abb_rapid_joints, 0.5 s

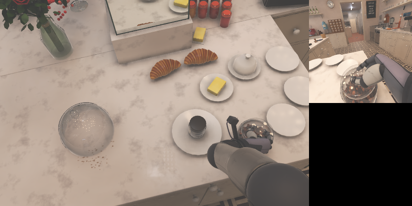R joints 149 5 -28 129 111 59 40, 264 -466 112, 14 -81 -57, -98 -18 1, 14, tips 14 18 104, 13 52 105, 6 38 52, -9 36 47. Torso joints 740. Camera 327 -72 847, 33 -37 -87, -84 -54 -9
MoveAbsJ [149.4,5.3,-28.1,128.7,110.5,58.5,40.3], vmax, fine, tool0;
g_MoveTo 13.8;
Set_thumb [13.7,18.3,104.4];
Set_index [13.0,51.6,105.1];
Set_middle [5.6,37.8,52.4];
Set_ring [-8.6,35.7,46.9];
Set_torso [740.4];

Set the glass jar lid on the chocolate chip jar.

MoveAbsJ [149.4,5.4,-28.1,128.6,110.7,58.5,40.3], vmax, fine, tool0;
g_MoveTo 31.9;
Set_thumb [12.7,7.1,104.4];
Set_index [12.1,68.7,105.2];
Set_middle [5.6,36.8,57.4];
Set_ring [-8.6,32.7,51.0];
